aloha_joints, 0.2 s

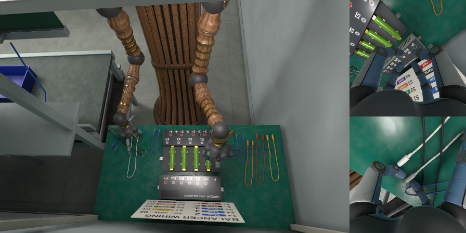R joints 7 -11 3 97 1 -83 77, 459 -309 0, 6 0 -100, 5 -100 0, 20, tips 0 -20 162, 146 0 158, 1 20 162, -146 0 158. L joints -37 18 48 107 -11 -104 -105, 671 270 267, 25 0 -97, 0 100 0, 40, tips 0 30 179, 30 0 178, 0 -30 178, -29 0 178. Torso joints 623. Base. Camera 927 174 1466, -39 -11 -92, -5 99 -10
[-0.638, 0.309, 0.831, 1.865, -0.186, -1.821, -1.837, 0.20, 0.000, 0.030, 0.179, 0.030, 0.000, 0.178, 0.000, -0.030, 0.178, -0.029, 0.000, 0.178, 0.128, -0.185, 0.049, 1.687, 0.023, -1.445, 1.344, 0.10, 0.000, -0.020, 0.162, 0.146, 0.000, 0.158, 0.001, 0.020, 0.162, -0.146, 0.000, 0.158, 0.623, 0.000, 0.000, 0.000]

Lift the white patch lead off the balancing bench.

[-0.637, 0.309, 0.831, 1.866, -0.187, -1.821, -1.837, 0.21, 0.000, 0.029, 0.179, 0.030, 0.000, 0.179, 0.000, -0.030, 0.179, -0.030, 0.000, 0.179, 0.129, -0.188, 0.050, 1.686, 0.021, -1.445, 1.342, 0.12, 0.000, -0.022, 0.164, 0.146, 0.000, 0.158, -0.001, 0.021, 0.163, -0.146, 0.000, 0.158, 0.623, 0.000, 0.000, 0.000]
